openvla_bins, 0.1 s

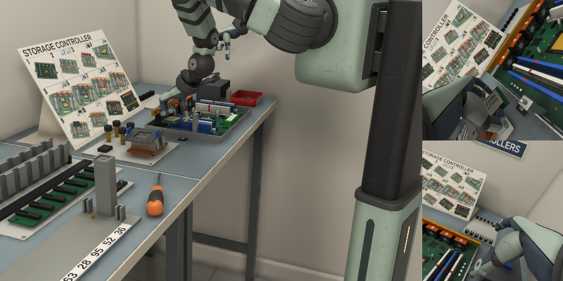R 12 -297 1619, -31 95 -7, -87 -25 42, 81, tips 13 -11 103, 20 89 104, 5 90 105, -8 34 55. L -106 -56 1340, -2 93 36, 87 19 -46, 25, tips 14 -14 91, 13 -65 92, 5 -38 53, -9 -36 47. Base. Camera 481, 2 -93 -36

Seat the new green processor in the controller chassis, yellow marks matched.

128 128 128 128 128 128 255 128 128 128 128 128 128 128 128 128 128 128 128 129 123 141 128 124 126 33 128 128 128 128 128 128 128 128 128 128 128 128 128 128 128
